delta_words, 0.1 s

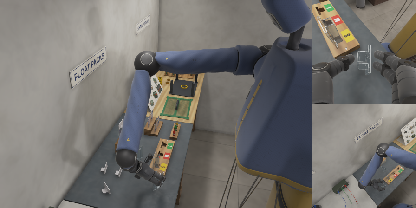R 32 1019 1003, 51 74 43, 65 0 -76, 46, tips 0 -35 177, 15 33 178, -15 34 178. Base. Camera 1103, 1 50 87, 100 -3 0

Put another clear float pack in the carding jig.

R right 0 tipaway 0 close 5t500504500i500495500m500495500 B500500500
